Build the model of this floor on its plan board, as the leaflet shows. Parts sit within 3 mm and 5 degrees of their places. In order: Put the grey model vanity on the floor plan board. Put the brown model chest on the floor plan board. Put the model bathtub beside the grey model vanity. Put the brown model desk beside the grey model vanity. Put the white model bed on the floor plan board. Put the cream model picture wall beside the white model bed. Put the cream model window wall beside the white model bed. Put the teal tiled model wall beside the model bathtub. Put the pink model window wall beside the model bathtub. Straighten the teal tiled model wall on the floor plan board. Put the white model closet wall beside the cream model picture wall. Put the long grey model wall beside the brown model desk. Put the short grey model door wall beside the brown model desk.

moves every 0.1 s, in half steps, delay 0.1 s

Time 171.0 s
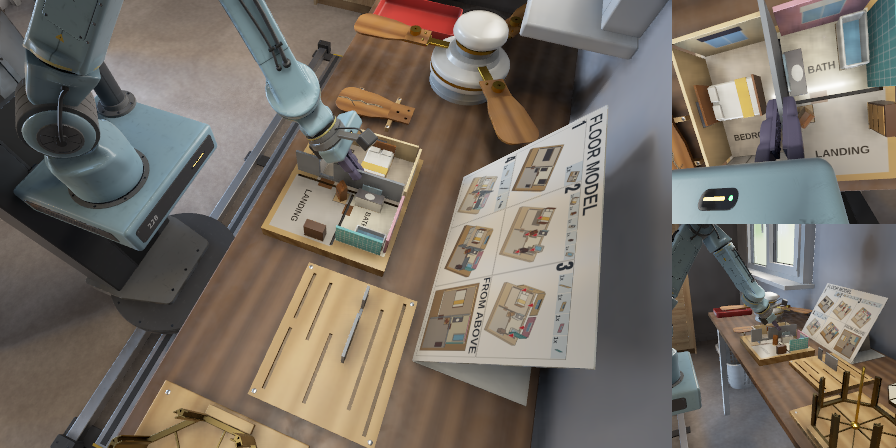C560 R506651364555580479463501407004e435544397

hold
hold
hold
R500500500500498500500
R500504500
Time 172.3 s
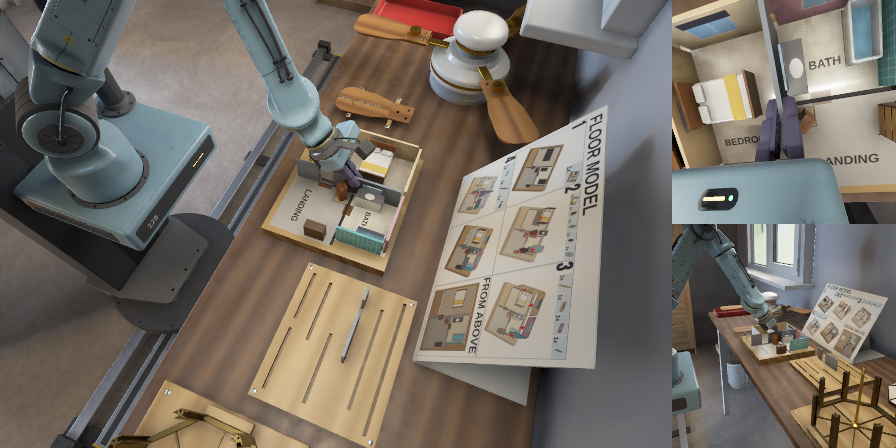C560 R506655364556580479464501407004e438546398

hold
hold
R500502500500500500510
R500502500500500500503
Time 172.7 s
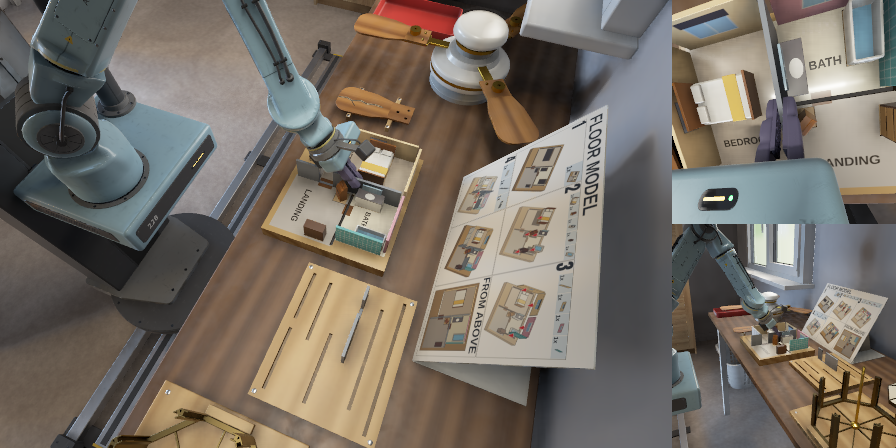C560 R506655364556580479464501407004e438547398

hold
hold
hold
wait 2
R499500498
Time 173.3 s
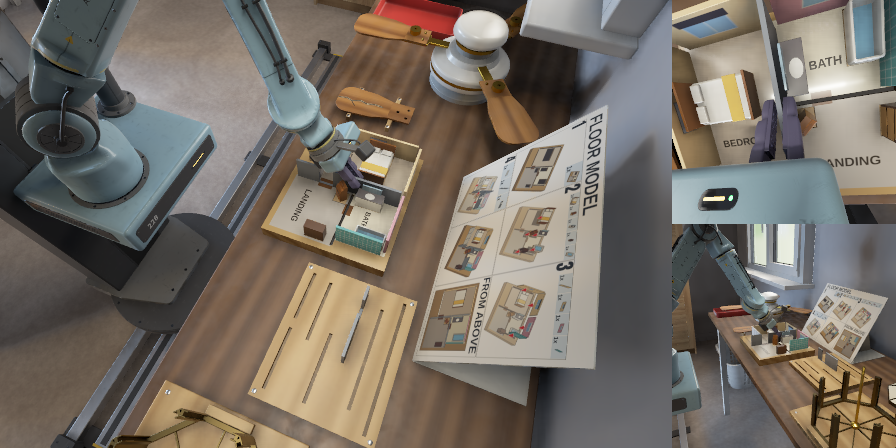C560 R506656364556580479464501407008e438547398

R498492496
R499476498
R500456500
R500436500
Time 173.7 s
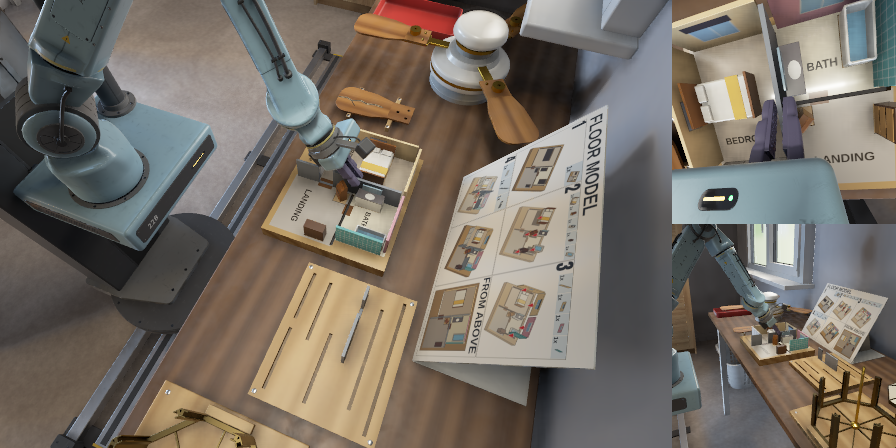C560 R505651363556580479464501407008e435543396

R500434480500506500500
R499450450500514500500
R500472432500524500506
R499488435500532500500
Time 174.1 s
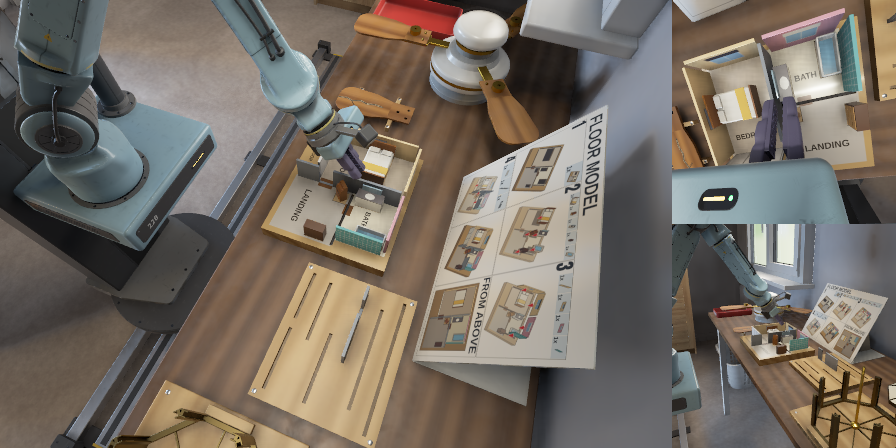C560 R505640356554580475457501410008e429537391

R500498445500536500500
R499500448500538500500
R496498447500540500500
R497498449500538500500
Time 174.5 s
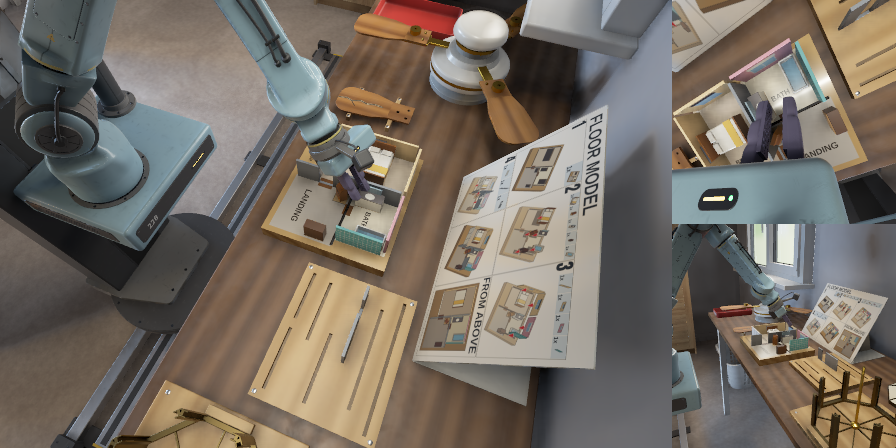C560 R505639342544581460431501427014e432540392

R497500449500538500500e524524515
R497500449500538500500e528526514
R497500449501538502500e528526509
R496498447501538502500e530526504
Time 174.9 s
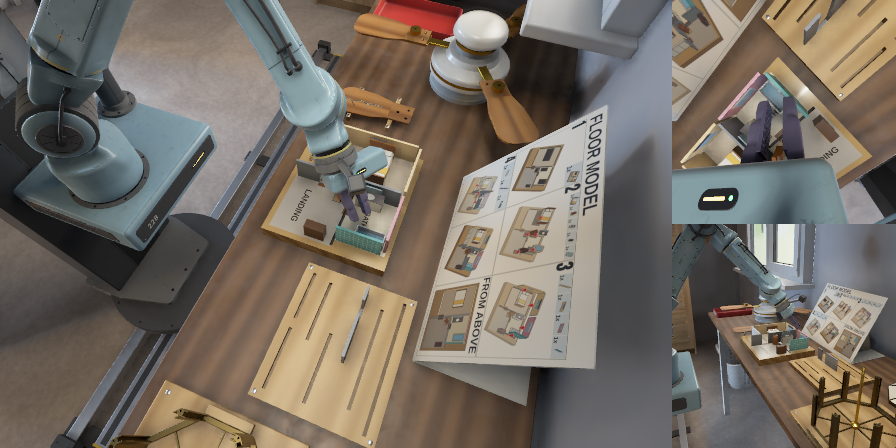C560 R504639331531581450414501449014e438545394

R497500449500538500500e531528501
R498500451498538501500e531528497
R495500450498538501500e532530492
R495500450500538500500e533532490
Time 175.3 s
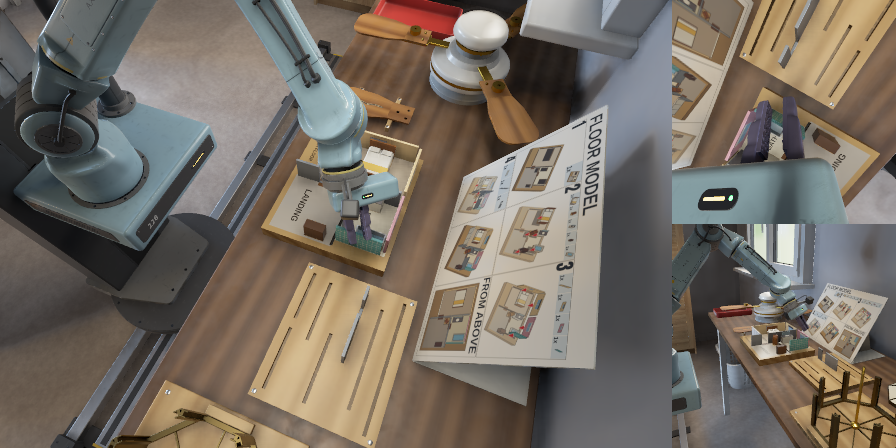C560 R503639320514581443403500476014e445551393

R496500451500538500500
R498502451500538500500
R498504451500538500500
R496506451500538500500
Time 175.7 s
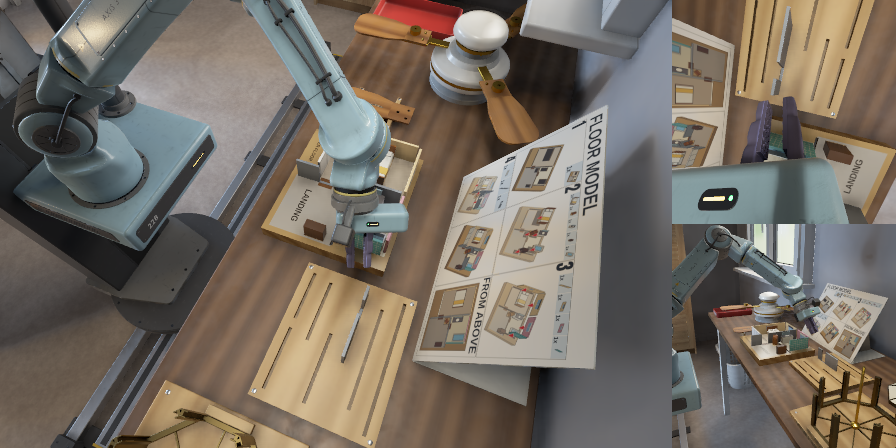C560 R502640310500581442400501502014e450557391

R496510451500538500500
R497516449500538500500
R496528447500532500500
R498544446500520500500
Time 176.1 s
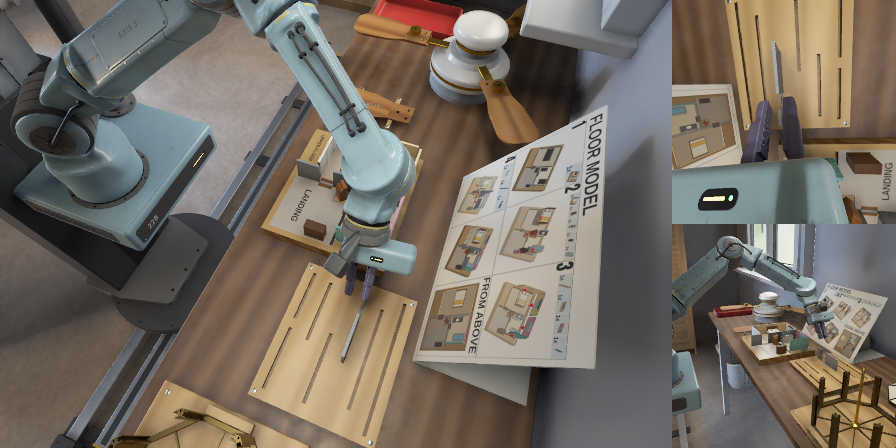C560 R501642300483581444404501530014e458566384

R499550459500510500500
R500542480
R501526497e510520502
R501512502
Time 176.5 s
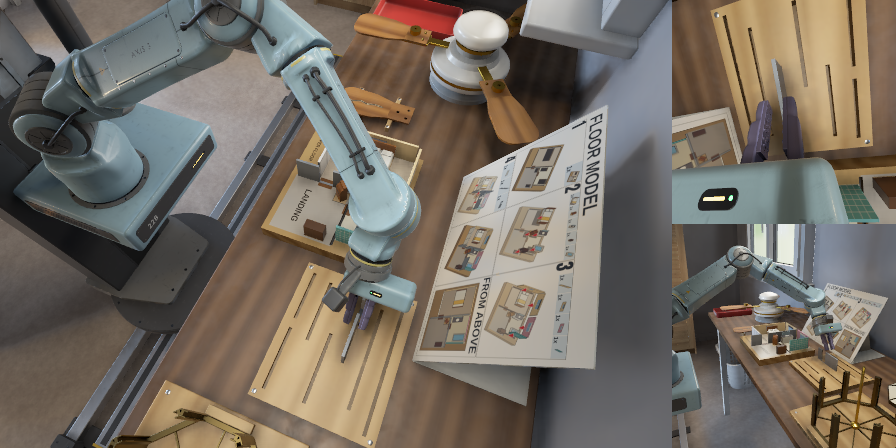C560 R501652293479581446407500536014e463574376

hold
hold
R500510500
R500522500
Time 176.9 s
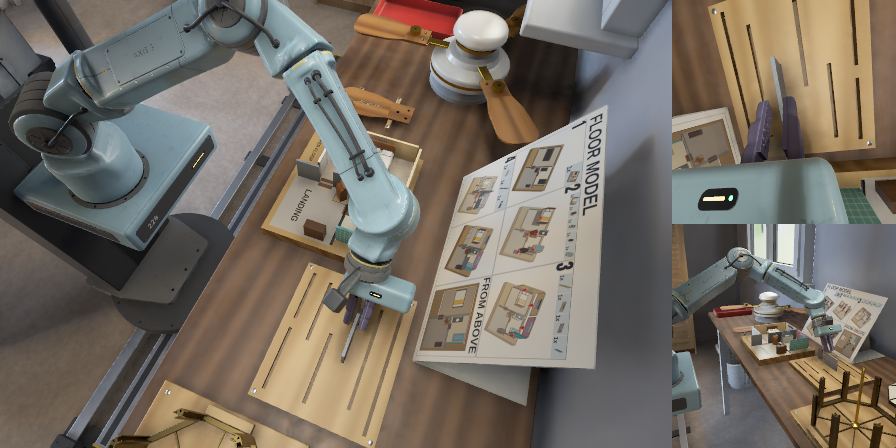C560 R501653293479581446407501536014e464576377

R502530499
R504530498
R504524498
R502516499
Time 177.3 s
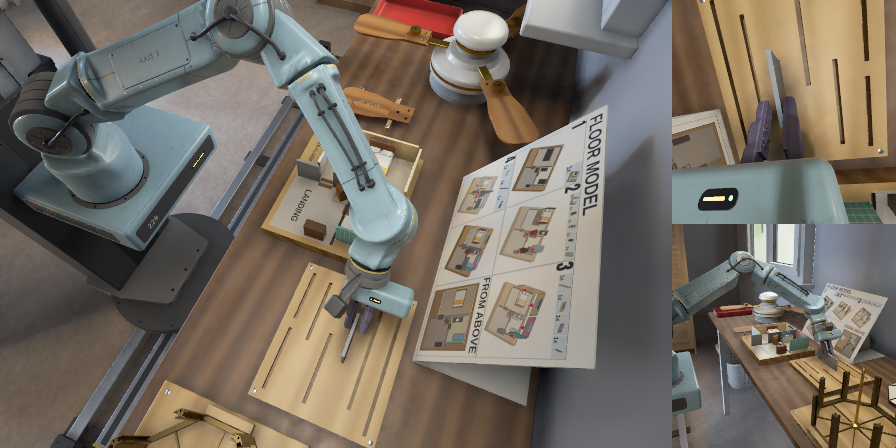C560 R501659292479581446407500536014e466580376

R502508499
R502502499
hold
R500498500500500500486
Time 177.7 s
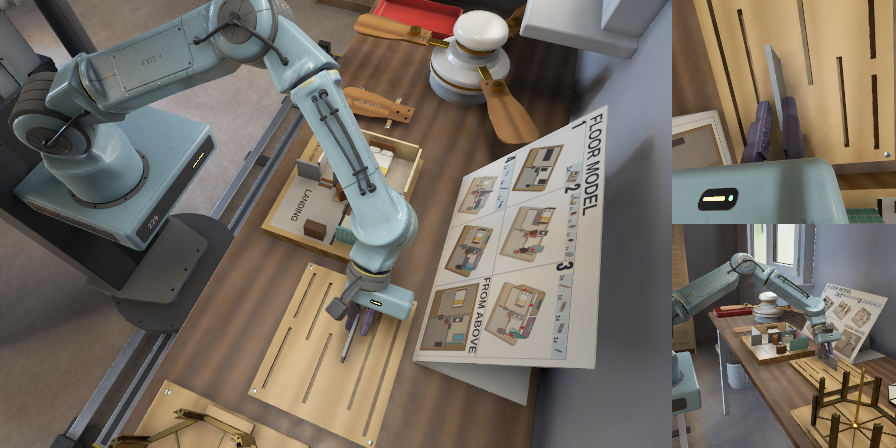C560 R502661292479581446407500536014e466580376

hold
hold
hold
R500498500
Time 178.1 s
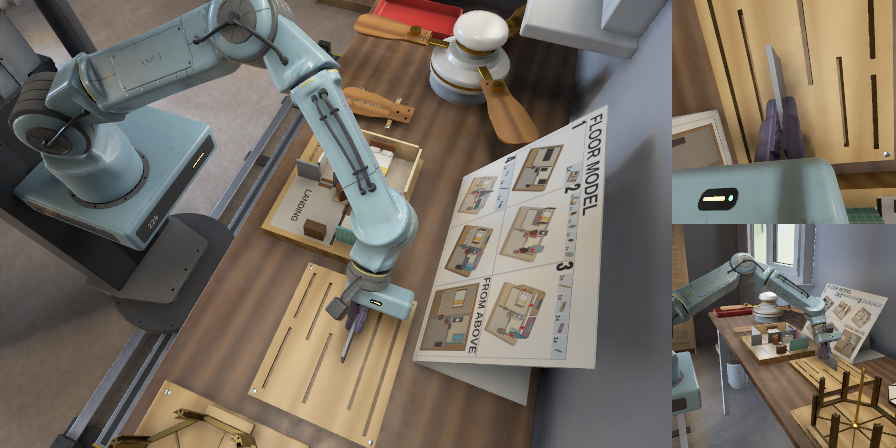C560 R502660292479581446407500536004e466580376

R500486500
R500472500
R500452500
R499434503
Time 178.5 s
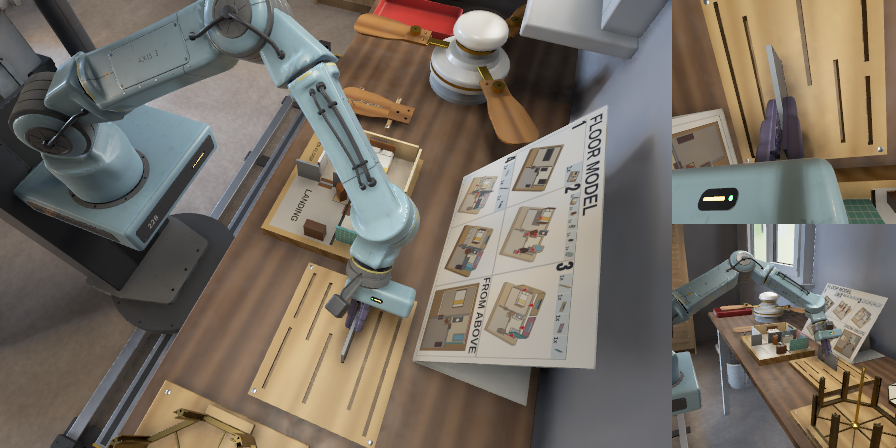C560 R502654292479581446407501536004e464577376

R498414510e476456515
R499400518
R498396529
R495396542500502500500
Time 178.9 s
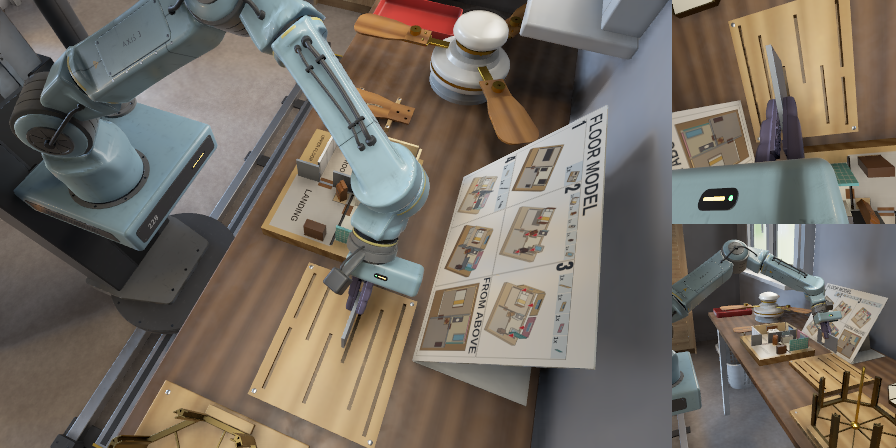C560 R501634296480581446407501536004e458566379

R493408558
R493422573e462458552
R490440590e463466563
R489462602e461472568
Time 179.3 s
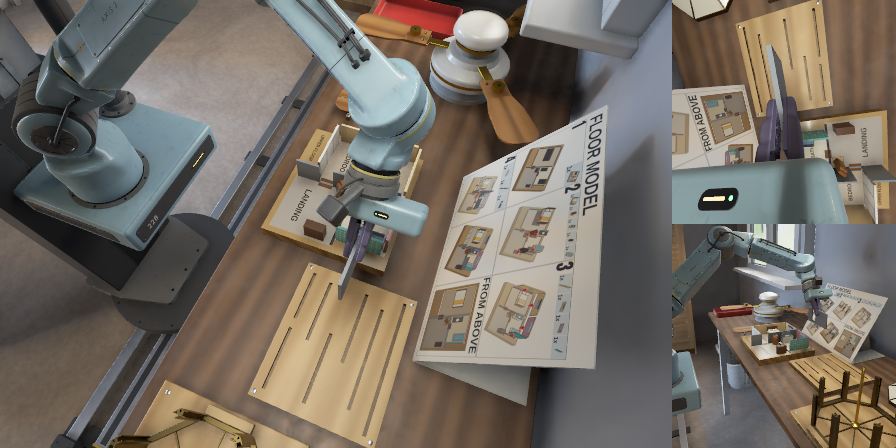C560 R500618309480581445407501536004e451558387

R488484609e463480569
R489504606e467490568
R490534599
R490560586
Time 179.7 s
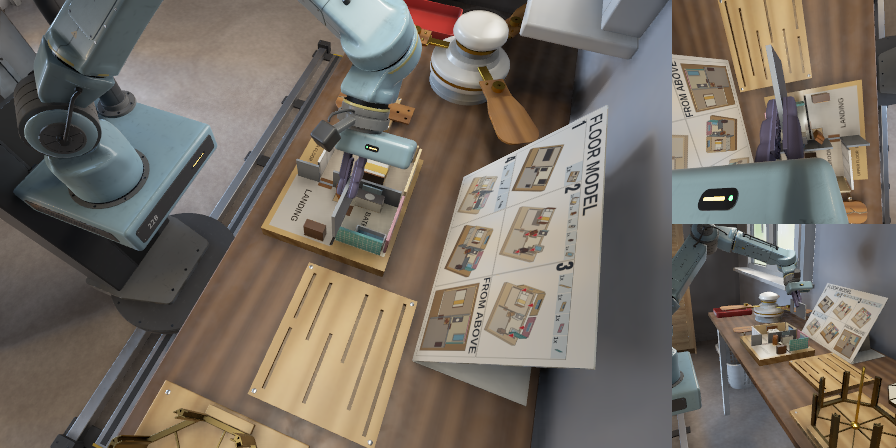C560 R498616332480581445407501536004e443553402

R495584566
R496598546e517540538
R498602525e527548530
R499596513
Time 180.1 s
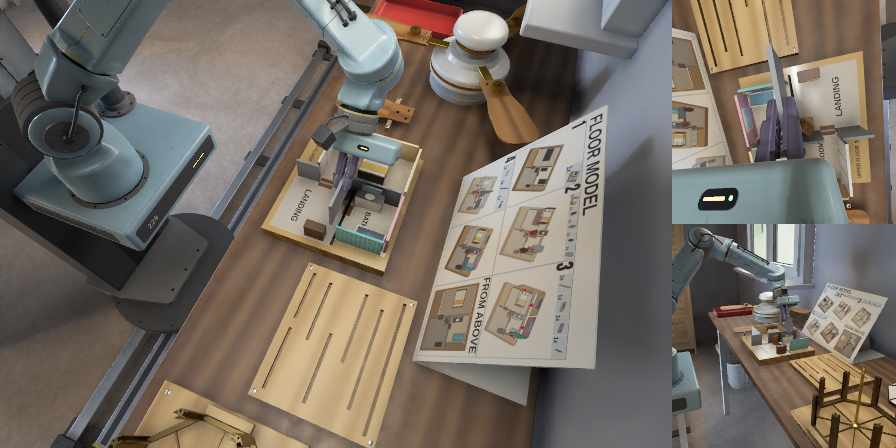C560 R497634345479581445407500537004e444558412

R500580504
R501560502
R500540500
R500526500
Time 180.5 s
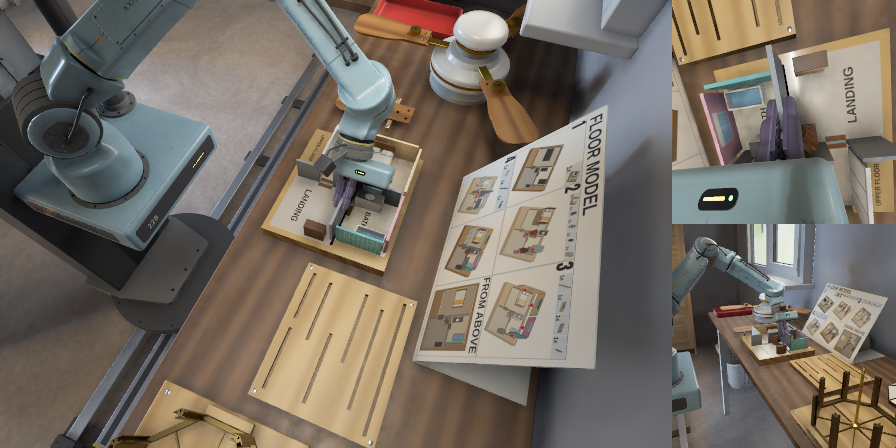C560 R496650346479581446407501537004e449567414

R500514500
hold
hold
hold
R500500500
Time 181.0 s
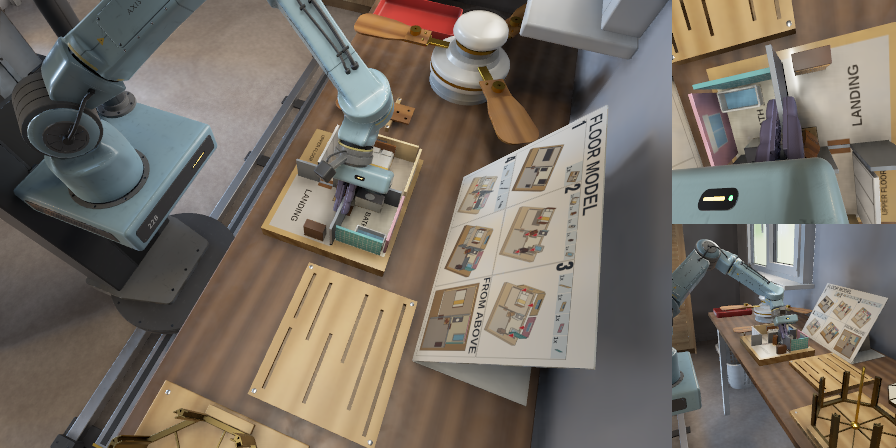C560 R496653346479581446407501537004e451569414

R500504500
R500506500501500502500
R500508500
R500508500
R500510500
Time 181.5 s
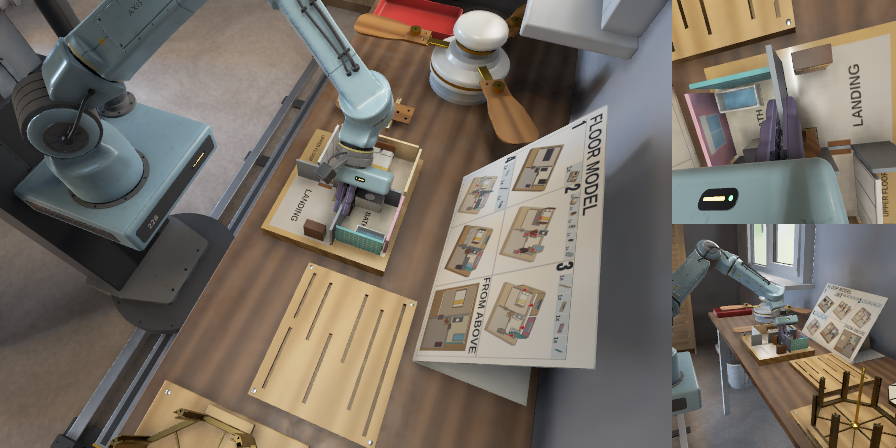C560 R496654346478581446407500537004e451570414

R500510500
R500510500
R500508500
hold
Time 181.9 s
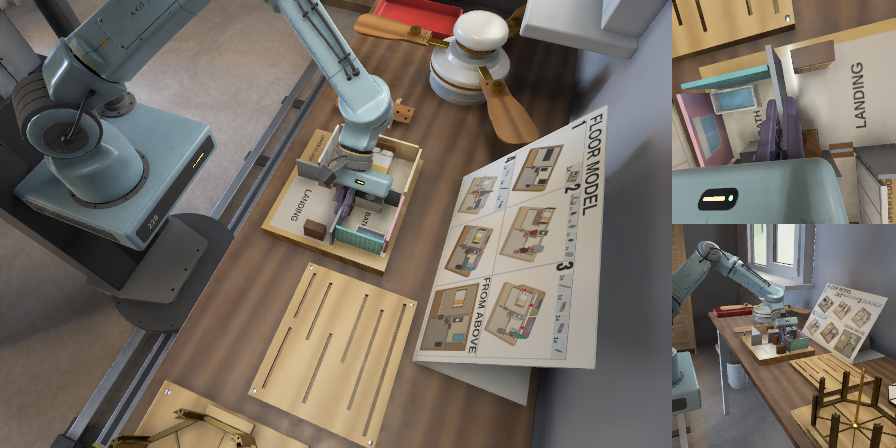C560 R496656346478581446407500537004e452571414

hold
R500500500
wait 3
R500500500500500500510
R500500500500500500503
hold
